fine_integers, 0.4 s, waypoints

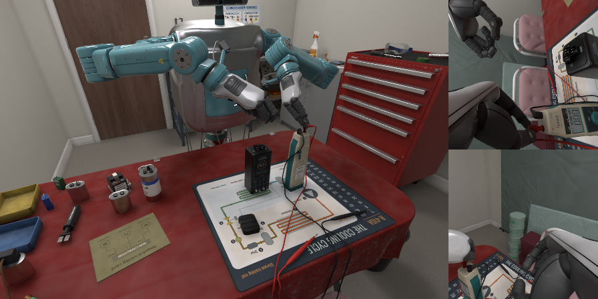R 598 -113 274, -13 56 -82, 97 25 2, 9, tips 18 30 106, 18 64 108, 6 44 74. L 586 36 229, 43 39 -82, -71 70 -4, 0, tips 15 -37 124, 16 -56 125, 7 -45 63. Base. Camera 1031 -409 494, -79 35 -51, 42 91 -3
59841,-11320,27440,-15957,-20755,-5307,922,1759,2978,10614,1775,6445,10788,606,4356,7405,58624,3591,22902,-9966,23445,2615,0,1494,-3654,12372,1620,-5611,12500,659,-4468,6301,0,0,0

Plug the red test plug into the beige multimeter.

59858,-11325,27443,-15954,-20763,-5326,932,1759,2964,10612,1775,6413,10786,601,4360,7370,58608,3512,22431,-9966,23440,2626,0,1822,-6333,11131,2096,-3140,11256,656,-4465,6283,-2,-3,0
